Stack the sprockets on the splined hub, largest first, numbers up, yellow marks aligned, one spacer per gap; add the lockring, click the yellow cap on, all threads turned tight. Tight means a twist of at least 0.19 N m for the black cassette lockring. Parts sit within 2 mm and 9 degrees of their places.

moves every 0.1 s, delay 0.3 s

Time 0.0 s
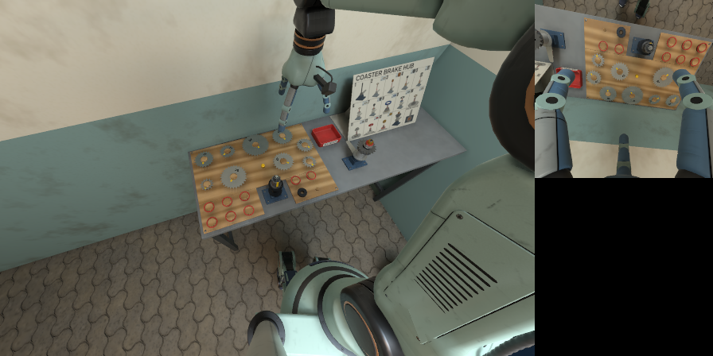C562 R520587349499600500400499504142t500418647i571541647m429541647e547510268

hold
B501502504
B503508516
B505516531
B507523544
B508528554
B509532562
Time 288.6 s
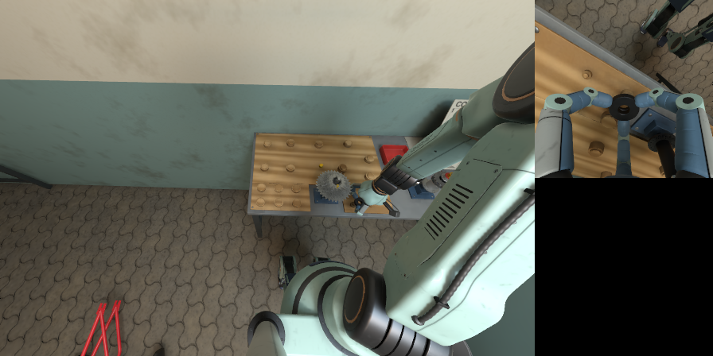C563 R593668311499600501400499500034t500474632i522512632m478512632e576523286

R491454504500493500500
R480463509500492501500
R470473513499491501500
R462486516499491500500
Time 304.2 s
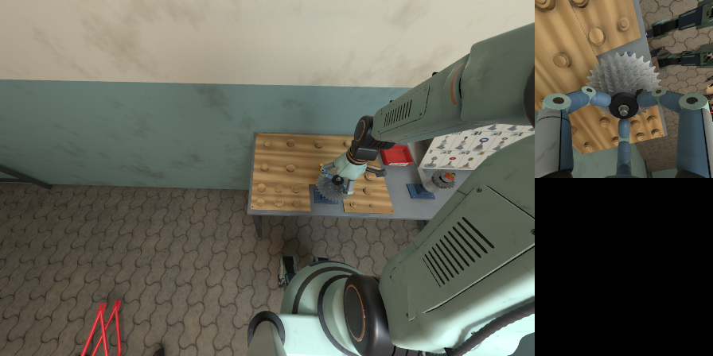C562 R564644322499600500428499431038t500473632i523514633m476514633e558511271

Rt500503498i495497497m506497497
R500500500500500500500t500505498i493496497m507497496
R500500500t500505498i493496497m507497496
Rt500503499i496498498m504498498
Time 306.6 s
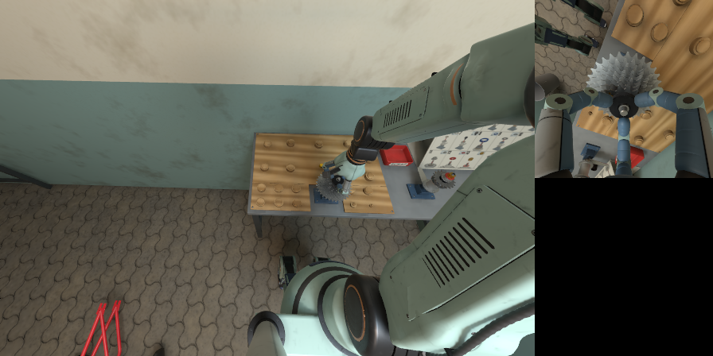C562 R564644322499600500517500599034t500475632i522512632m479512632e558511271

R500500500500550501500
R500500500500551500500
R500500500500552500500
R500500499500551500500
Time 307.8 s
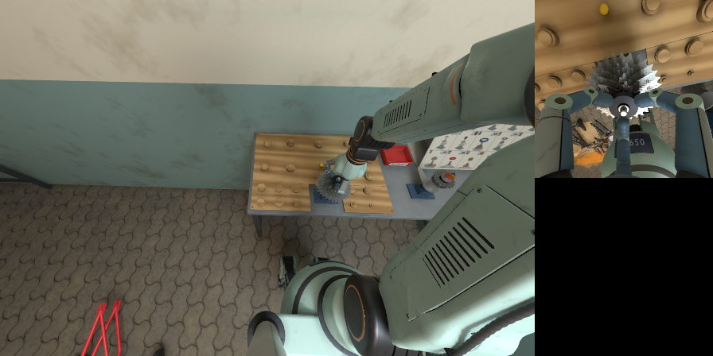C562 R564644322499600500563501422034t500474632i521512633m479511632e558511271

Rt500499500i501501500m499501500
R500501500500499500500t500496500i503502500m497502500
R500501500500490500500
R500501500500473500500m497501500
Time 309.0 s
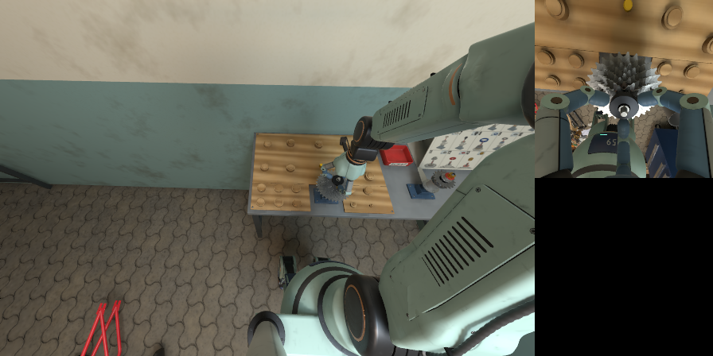C562 R564645322499600500594501465042t500470632i525514633m475514632e558512272

R500500500500445500500
R500500500500446500500
R500500500500446500500
R500500500500446500500
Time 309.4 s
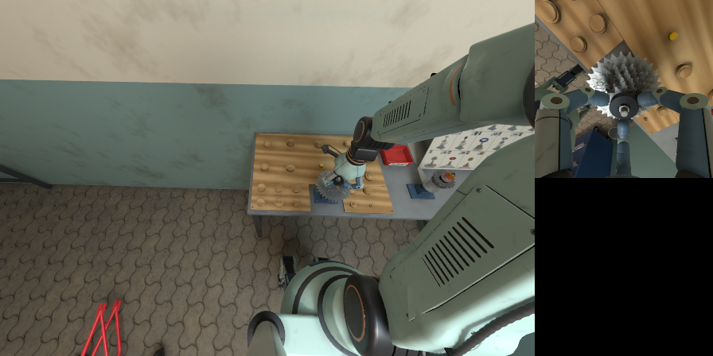C562 R564645322499600500590501544042t500470632i525515633m475514632e558511271

R500500500500446500500
R500500500500446500500
R500500500500446500500
R500500500500446500500
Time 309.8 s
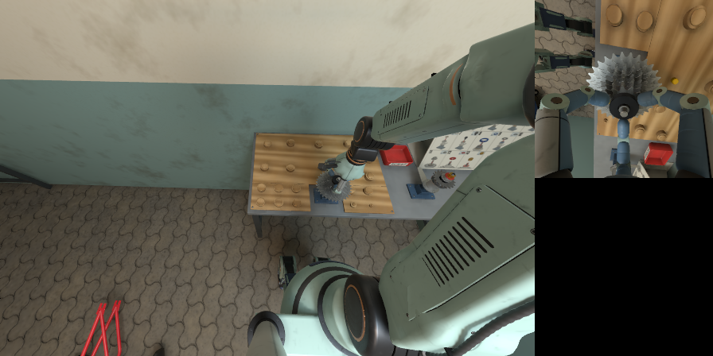C562 R564645322499600500530500596042t500470632i525515633m475514632e558511271

R500500500501445500500
R500500500501446500500
R500500500500446499500
R500500500500446499500
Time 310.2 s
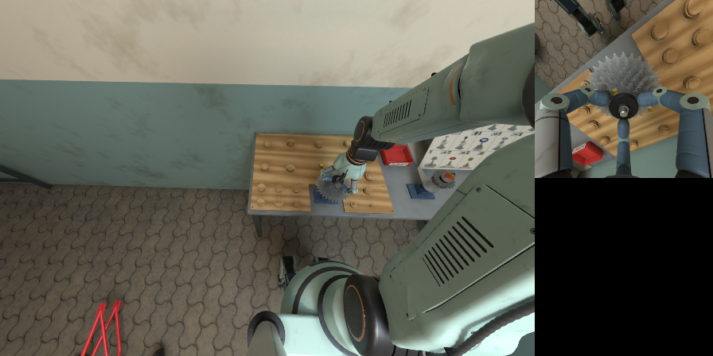C562 R563645322499600500451499587042t500470632i525515633m475514632e558512271

R500500500500446500500
R500500500500446500500
R500500500500446500500
R500500500500446500500
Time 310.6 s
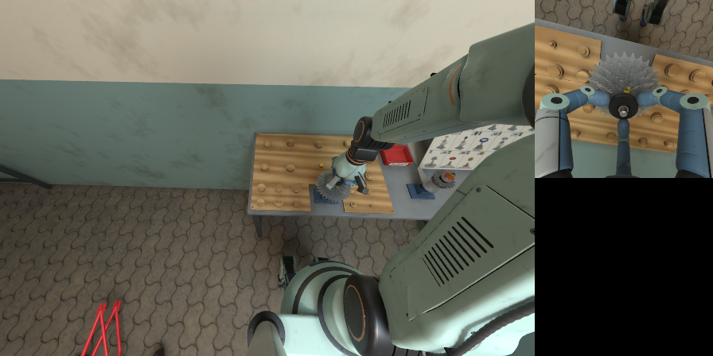C562 R564645322499600500403499524042t500470632i525515633m475514632e558511271

R500500500501445500500t500506500i496498500m504498500
R500500500501446500500
R500500500500450500500i496497500
R500500500500468500500t500499500i500500499m504498501
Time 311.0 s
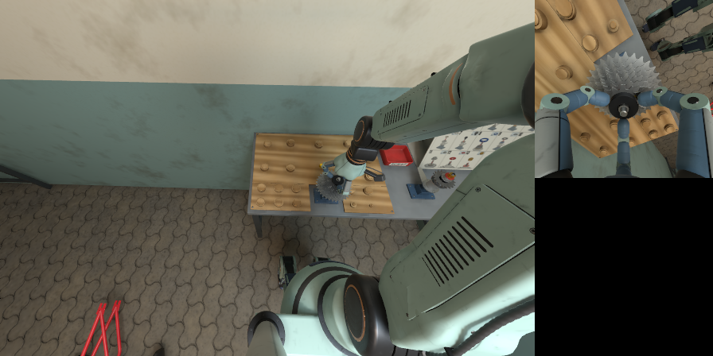C562 R564645322499600500416499446042t500470632i525515633m475514632e558512271

Rt500500499i498499498m502499499
R500500500500498500500t500502498i495497497m504498497
Rt500504498m504498497
hold
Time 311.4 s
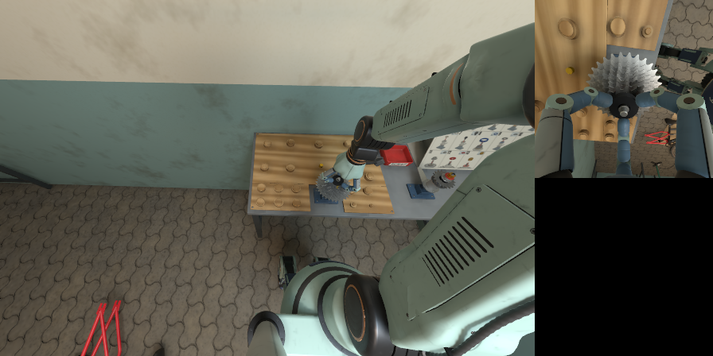C562 R564645322499600500459499409036t500474633i523513633m478512633e558512271

Rt500503499i497498499
R500500500500504500500
R500500500500523500500
R500501500500543500500t500502499
R500501500500553500500
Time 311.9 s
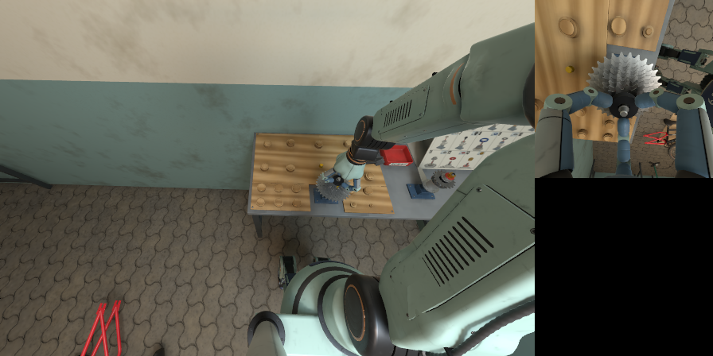C562 R564645322499600500460499408034t500474632i522513632m479512632e558512271

R500501500500555500500m502497499
R500501500499554500500i496499499
R500501500499555500500
R500501500500555500500
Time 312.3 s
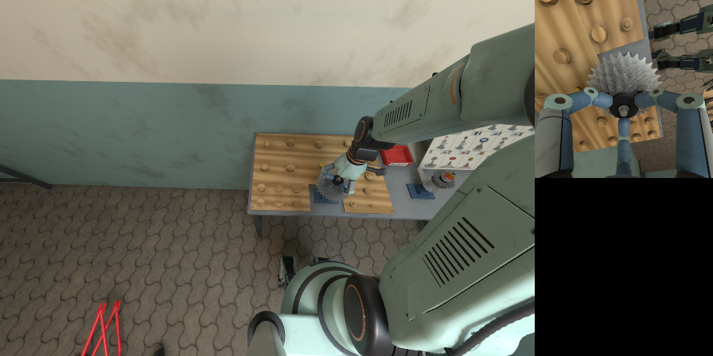C562 R564645322499600500419499442034t500475632i522512632m479512631e558511271

R500501500500555500500
R500501500500555500500
R500501500500554501500
R500500500500555501500
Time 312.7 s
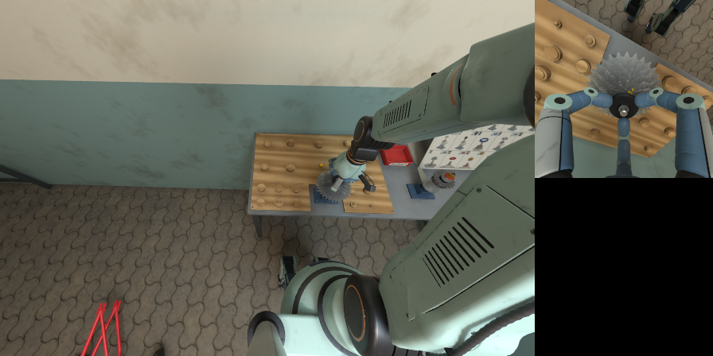C562 R564645322499600500402499519034t500474632i522512632m479512631e558511271

R500500500499555500500
R500501500499555500500
R500501500500555500500m502497498
R500501500500555500500
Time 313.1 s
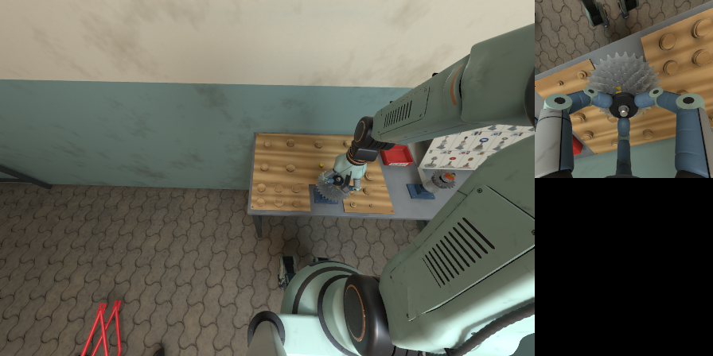C562 R564645322499600500447499585034t500474632i522512632m479512632e558511271

R500501500500555501500
R500501500500555501500
R500501500500555500500
R500500500500555500500
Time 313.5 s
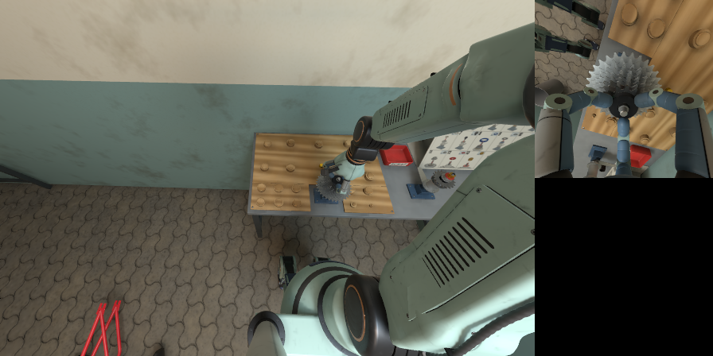C562 R563645322499600500526500597034t500474632i522512632m479512631e558511271

R500500499500554500500
R500501499500555500500m503496499
R500501500499555500500
R500500500499555501500
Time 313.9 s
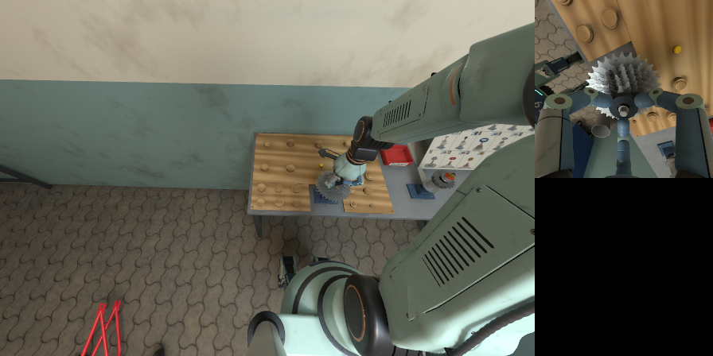C562 R564645322499600500588501547034t500474632i522512632m478512631e558511271

R500501499500555500500
R500501499500555500500
R499501500500555500500m502497499
R499501500500555500500
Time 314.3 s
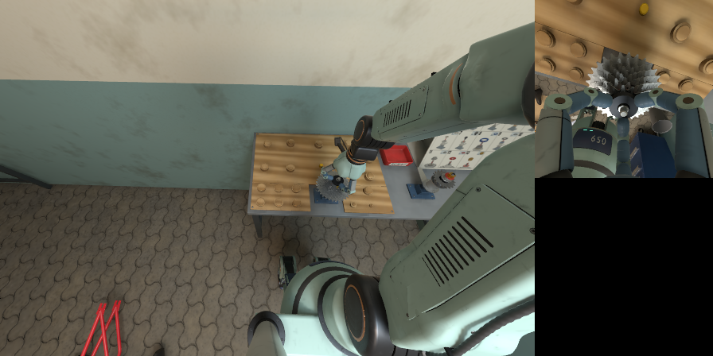C562 R564645322499600500594501467034t500474632i522512632m478511631e558512271

R499501500500551500500
R499501500500532500500t500501500i499500500m501499500
R500501500500512500500t500499500i501500500m499500500
R500501500500499500500t500497500i503502500m497502500
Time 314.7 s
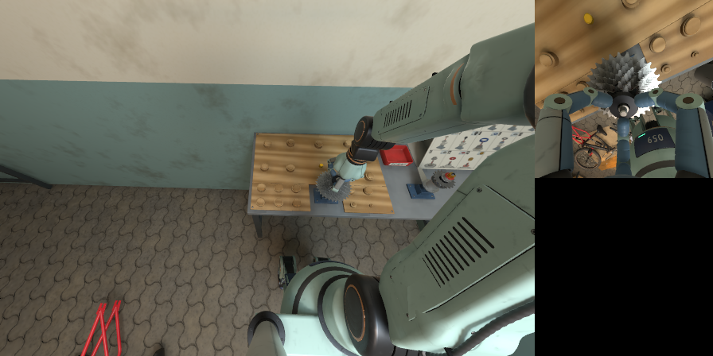C562 R564645322499600500540501408034t500474632i522512632m479511631e558511271

R499501500500490500500
R499501500500473500500m498501500
R500500500500456500500
R501500501500448500500m499501500
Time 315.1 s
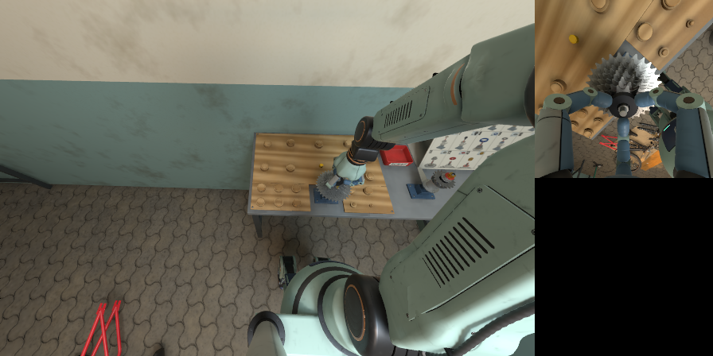C562 R564645322499600500513501401035t500473632i523512632m478512631e558511271

R500500501500448500500m499501501
R500500500501447500500t500500501i500501500
R500500500501447500500m499501501
R500500500500448500500
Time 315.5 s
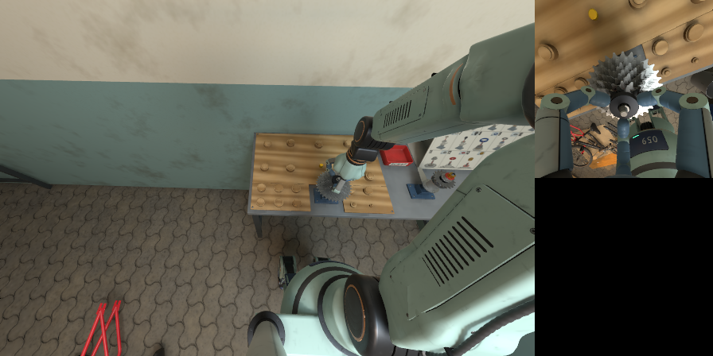C562 R564645322499600500564501423040t500471632i525514632m476513631e558512272

R500500500500447500500
R500500500501447500500
R500500500501447500500
R500500500500446500500
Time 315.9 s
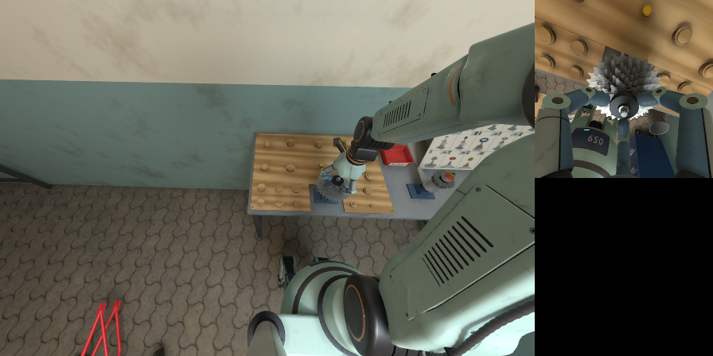C562 R564645322499600500600501491041t500471633i525514632m475514632e558512272

R500500500500447499500
R500500500500448500500
R500500500500447500500
R500500500500448500500
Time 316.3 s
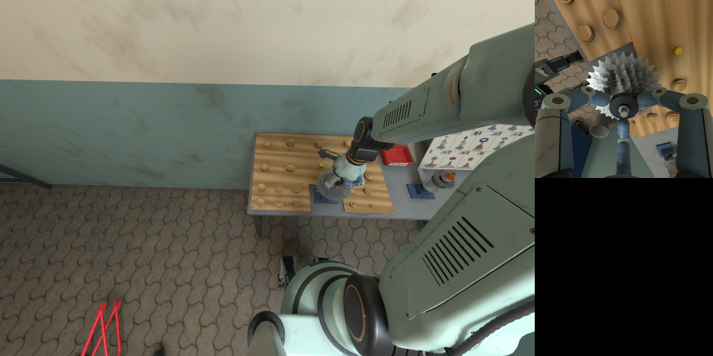C562 R563645322499600500576501565042t500471633i525515632m475514632e558512272

R500500500500448500500
R500500500500447500500
R500500500501447500500
R500500500501447500500
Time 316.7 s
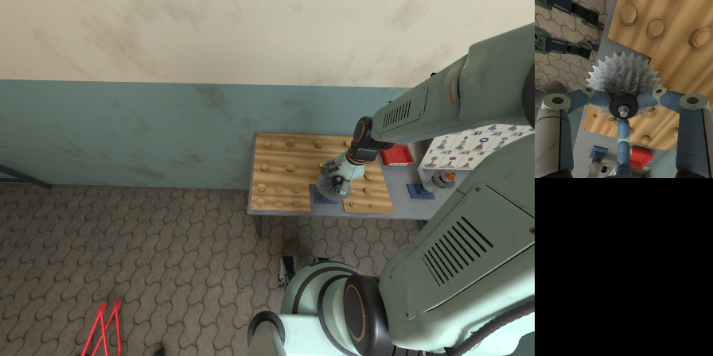C562 R563645322499600500508500600042t500471633i525515632m475514632e558512272

R500500500500448500500
R500500500500448499500
R500500500500447499500
R500500500500447500500
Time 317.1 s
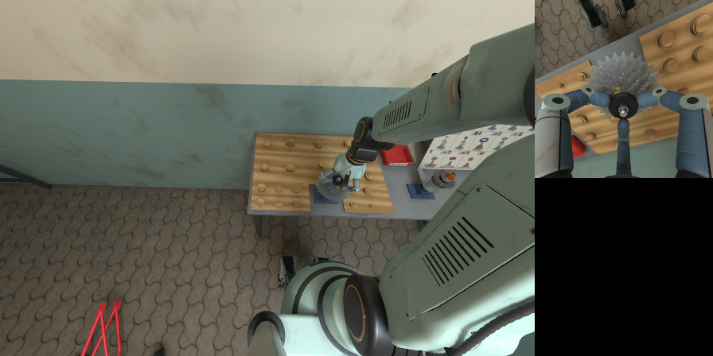C562 R564645322499600500434499575042t500471633i525515632m475514632e558511271

R500500500500447500500t500506500i496497500m504498500
R500500500500447500500
R500500500500451500500m504498500
R500500500501470500500t500499499m504498500
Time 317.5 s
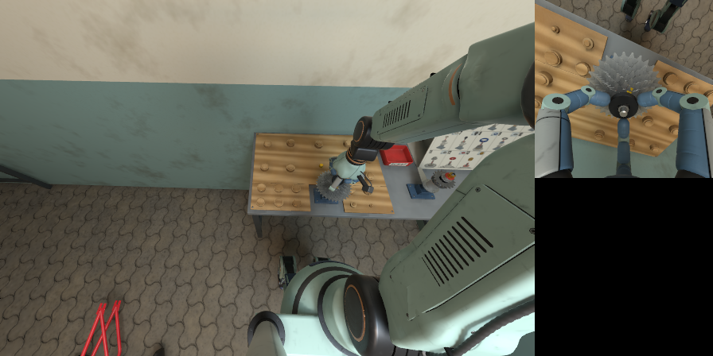C562 R564645322499600500400499507042t500471633i525515632m475514632e558512272

R500501499500489500500t500500499i498499499m503499499
R500501499500498500500t500502498i495497497m505498497
Rm506499497
Ri496497498m505500498
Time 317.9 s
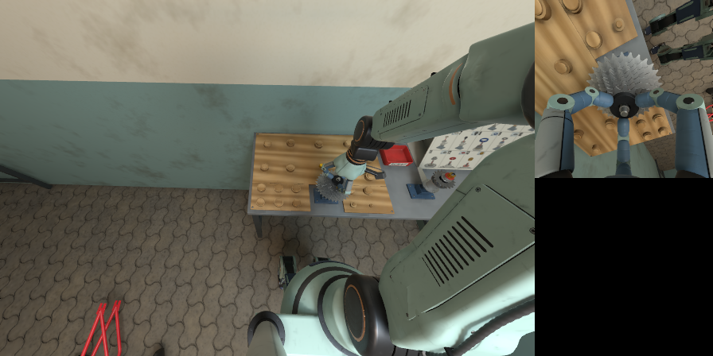C562 R564645322499600500417499444035t500475633i522513633m477512633e558511271

hold
R500500500500504500500
R500500500500522500500
R500500500500540500500
R500501500500549500500m504498498
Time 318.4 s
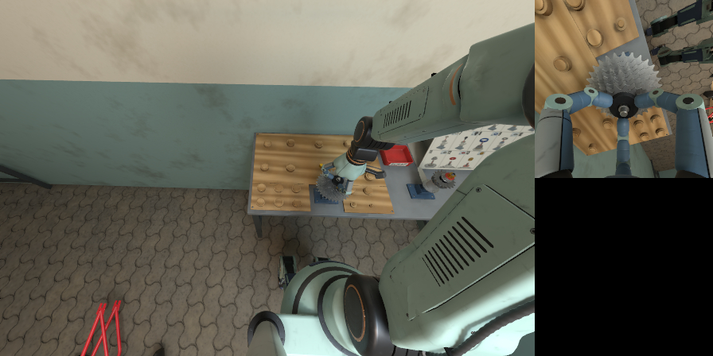C562 R564645322499600500418499443034t500475632i521512632m478511632e558512271

R500501499500551500500
R500500499499552500500
R500500500499552501500
R500501500500552500500
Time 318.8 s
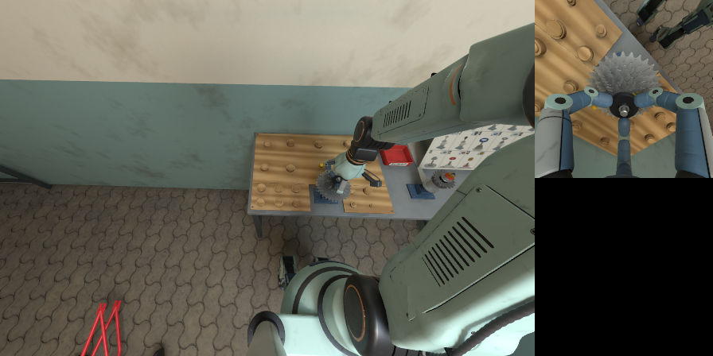C562 R564645323499600500401499490034t500475632i522511632m479513632e558511271

R500501500500552500500
R500501500500552500500
R500501500500552500500
R499500500500552500500
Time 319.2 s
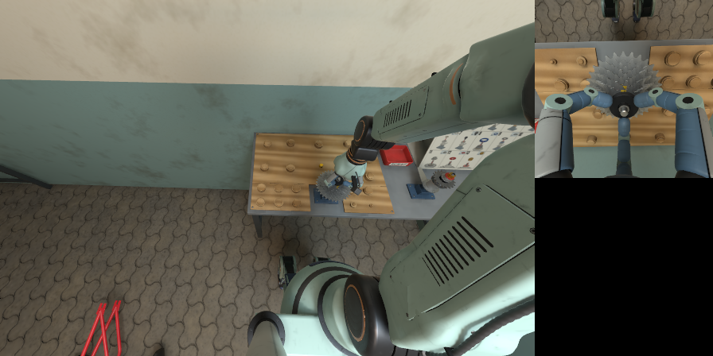C562 R564645322499600500422499562034t500475632i522511632m479513632e558512272

R500500500500552500500
R500501500500551500500
R500501500500551500500i496499499m503496498
R500501500500551501500
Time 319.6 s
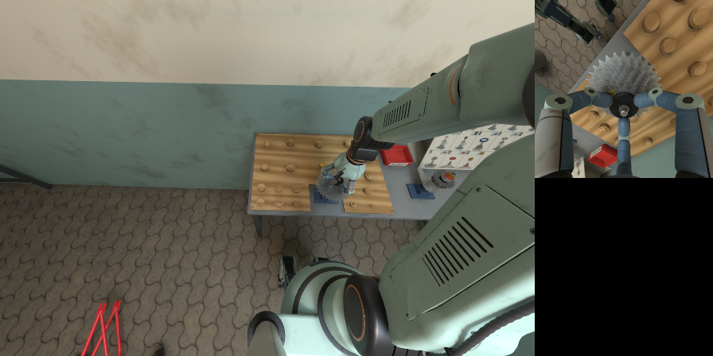C562 R564645322499600500488500599034t500474632i521511632m479513632e558512271

R500501500500549501500
R500500500500538500500
R500500500500523500500
R500501500500517500500
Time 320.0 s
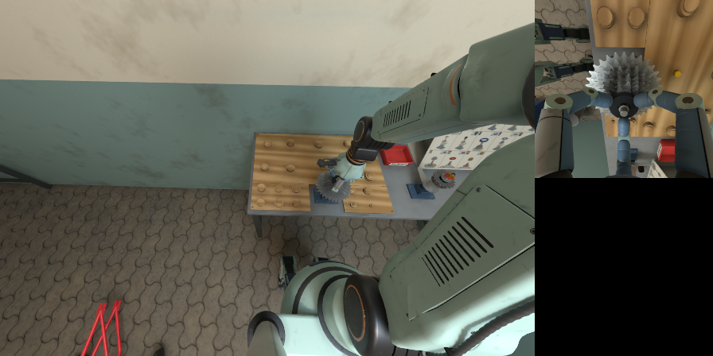C562 R564645322499600500560501580034t500474632i521511632m478512632e558512271

R500501500500516500500
R500501500500516500500
R500501500500516500500
R500501500500516500500
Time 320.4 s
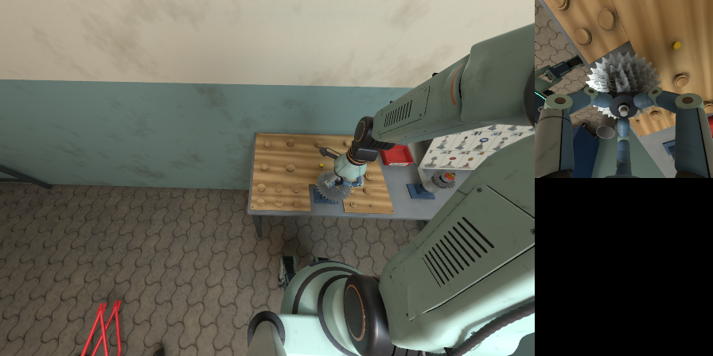C562 R564645322499600500588501547034t500474632i521511632m478512632e558511271

R500501500500516500500
R500501500499515500500
R500501500499515500500
R500501500500516500500
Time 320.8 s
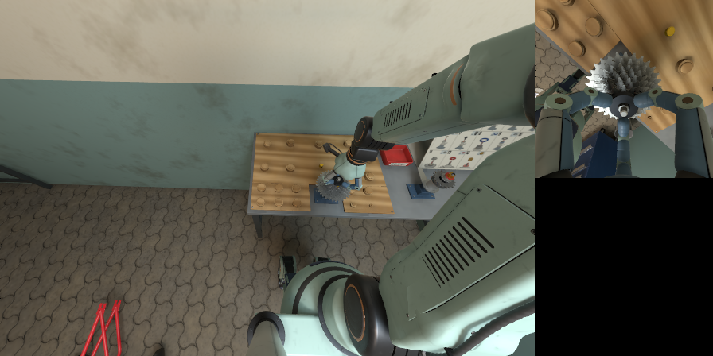C562 R564645322499600500597501524034t500474632i521511632m478512632e558511271

R500500500500516500500
R500500500500516500500i496500498
R500501500500516500500
R500501500500516500500
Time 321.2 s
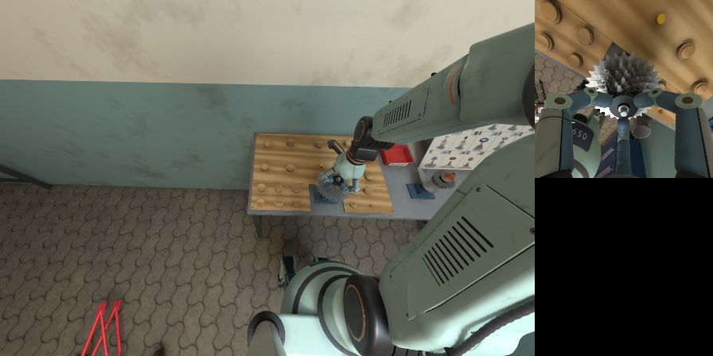C562 R564645322499600500600501501034t500474632i521511632m478512632e558512271

R500501500500515500500
R500501500500511500500
R500501500500508500500
R500501500500506500500t500502500i493501498m503496498
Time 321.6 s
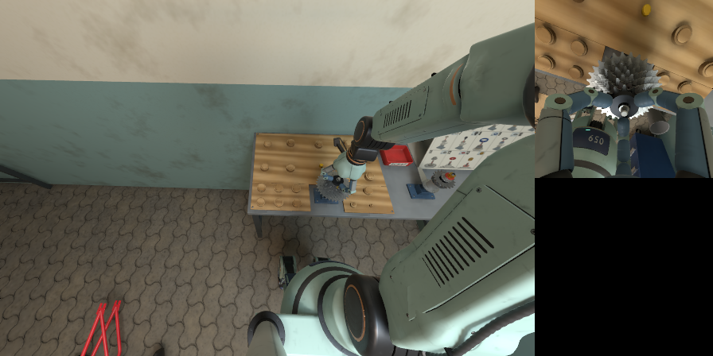C562 R564645322499600500597501477034t500475632i522511632m479512632e558511271

R500501500500505500500i492500497m503495498
R500501500500505500500t500503500i491500497
R500501499500506500500t500503499i490500496m505494497
R500501499500506500500t500504499
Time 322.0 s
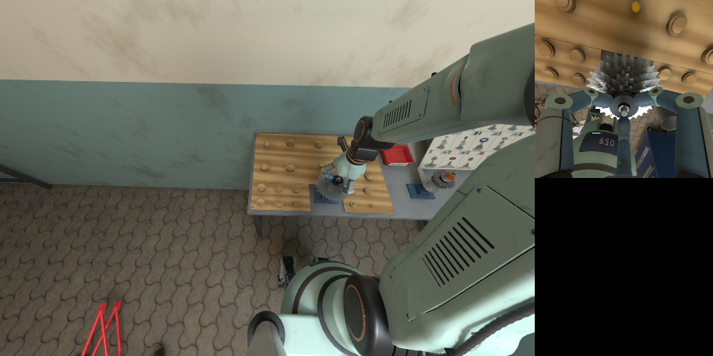C562 R564645322499600500594501465034t500475632i523511632m479512632e558511271

R500502499500505500500t500504498i489499495m506493496
R500501499500505500500t500505498i488499495m507492496
R500501499500506500500i487499494m508492495
R500501499499506500500t500506497m508491494
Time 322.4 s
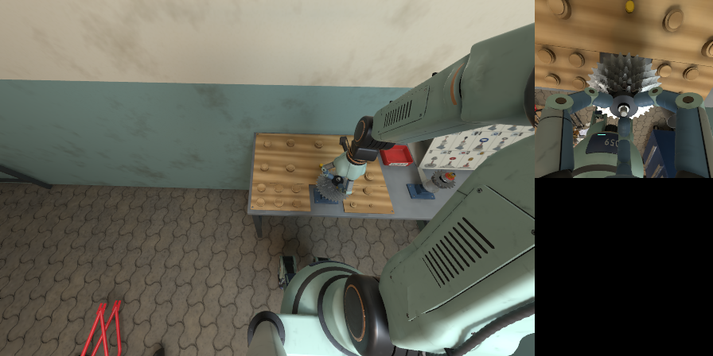C562 R564645322499600500590501457034t500475632i522510632m479513632e558511271

R500501499499506500500t500507497i486498493m509491494
R500501499500506500500i485498492m509490493
R500500500500499500500
Rt500508496i483498491m511489492
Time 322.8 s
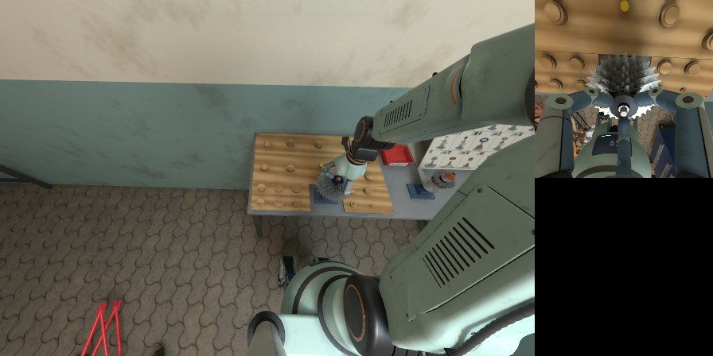C562 R564645322499600500587501450034t500475632i523510632m479512632e558511271

hold
Rt500509495i483496490m513489491
hold
R500500499500501500500t500511494i482496489m514488490
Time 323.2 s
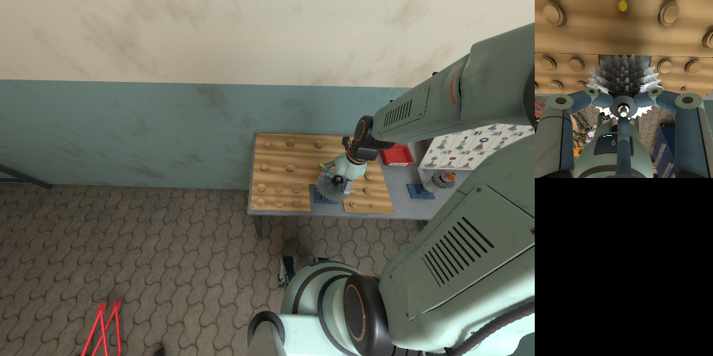C562 R564645323499600500586501450033t500475633i522511632m478512632e558512271

R500500499500505500500
R500500499500509500500
R500500499500507500500
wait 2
Rt500506497i489497495m508493495
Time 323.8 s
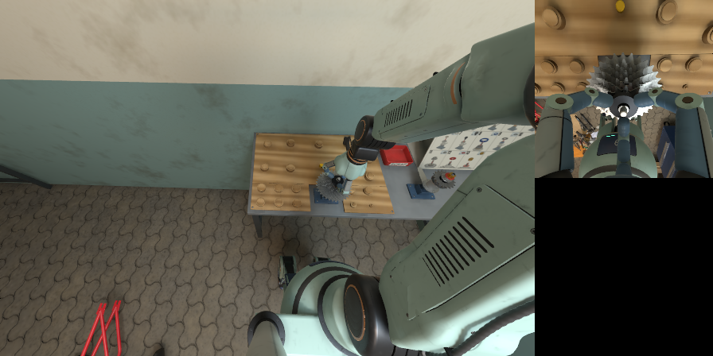C562 R564645323498600500583501444033t500475633i522511632m478512632e558511271

Rt500501500i499500500m501499500
Rt500498500i502501500m498501500
Rt500496500i503502500m497502500
hold
Ri502502500
R500500501i501502500
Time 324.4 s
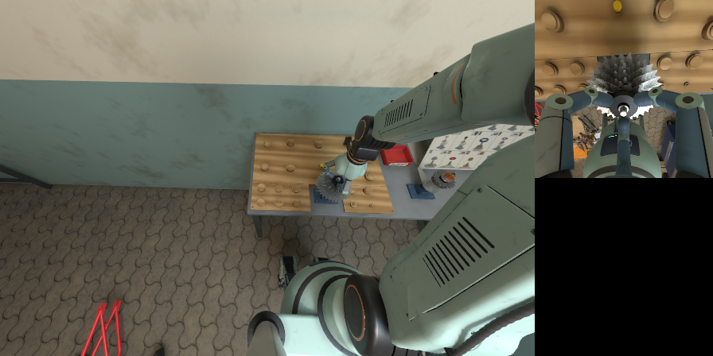C562 R564644322498600500582501442035t500474633i523511632m478512632e558511271

Rm499501501
R500498500
R500493500
R500487502t500506500i496498500m504498500
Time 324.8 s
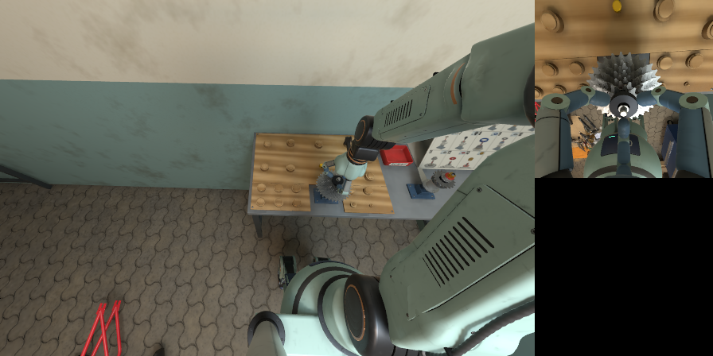C562 R564645322498600500582501442041t500471633i525513632m476514632e558511271

R500483508
R500485520i496498500m504497500
R500491536500501499500t500500499i498500499m502499499
R501500546t500503498i494497497m506496497
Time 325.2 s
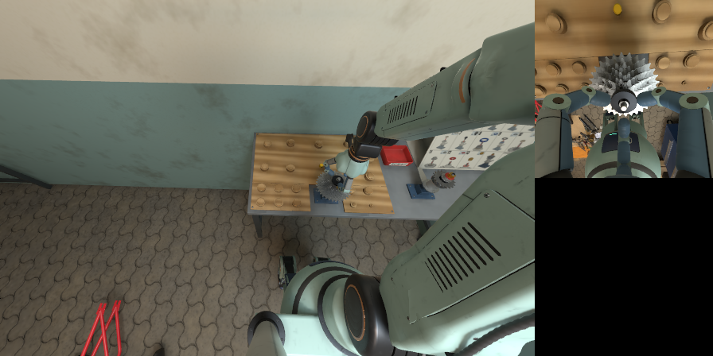C562 R564641323498600500582501442038t500473633i524513632m476514633e558510269

R501508548t500499499i498499499m502499499
R500516546t500504498i493496497m508496496
R500524541t500500501i499500501m501500501
R500533534t500505499i494497498m506497498
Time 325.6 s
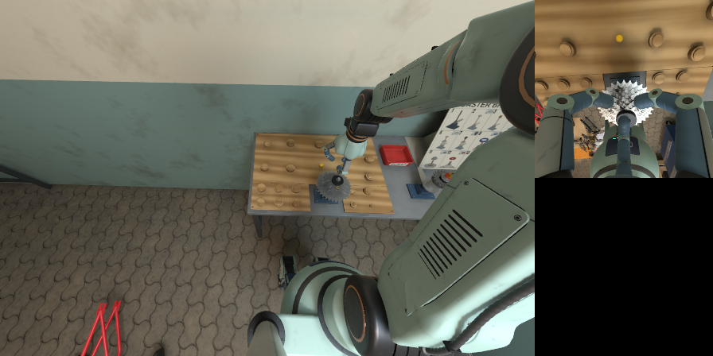C562 R564638339499600500581500441028t500477631i519511631m481511631e558513275

R500541525t500499502i504502503m495502503
R500546517
R500548509
R500544503
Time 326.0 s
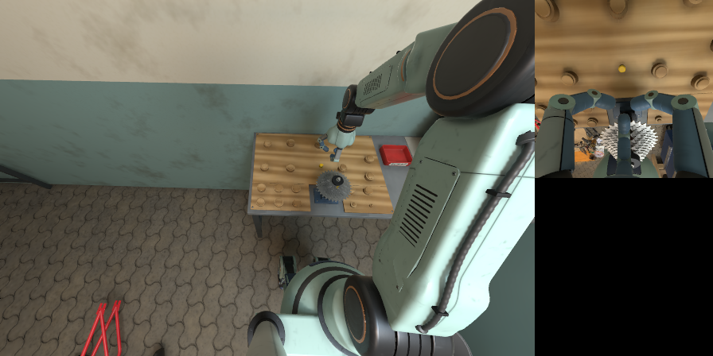C562 R563650355499600499581500442021t500480631i515509630m485509630e559524292

R501535500t500499500
R501525499
R500516499
R500510499
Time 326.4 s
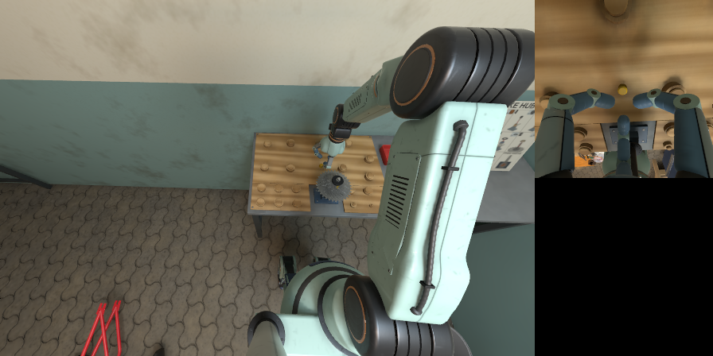C562 R563669359499600499581500442029t500478633i520511633m480511632e560537304

R500504500
hold
hold
R498505500500499500500
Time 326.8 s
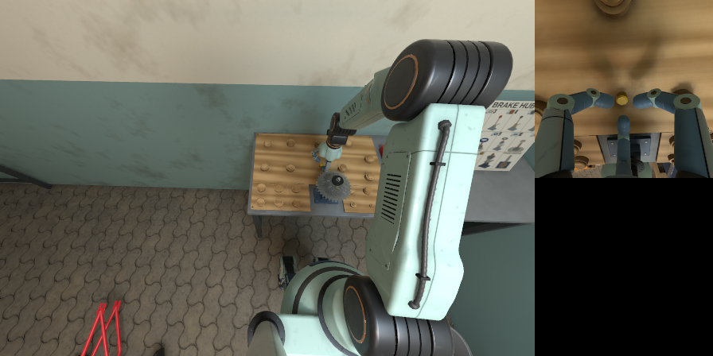C562 R564675359499600500581500441030t500477632i520511633m480511632e560542308

R497511500
R498512500
R499509501
R500505500
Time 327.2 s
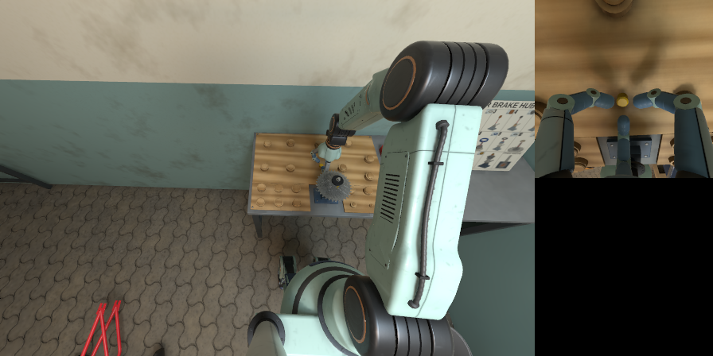C562 R563677359499600500582501442030t500477632i520511633m480511632e560542309

hold
R500500500
Rt500505500i495498500m504498500
hold
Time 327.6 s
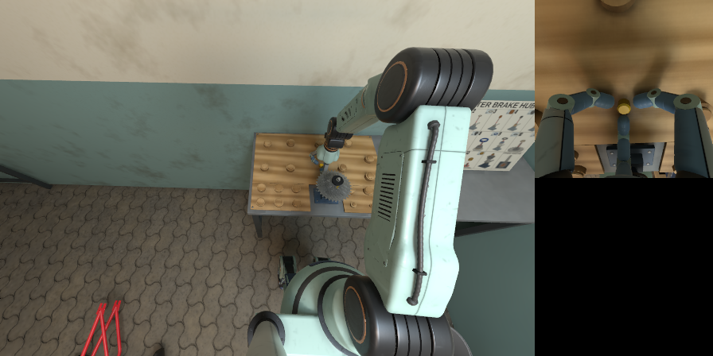C562 R563680359499600500582500442030t500477632i520511633m480511632e560545311

Rt500505500m504498500
Rt500504500i496497500m504498500
Rt500503500i496497500m504498500
Rt500503500i496497500m504498500
Rt500504500i495497500m504498500
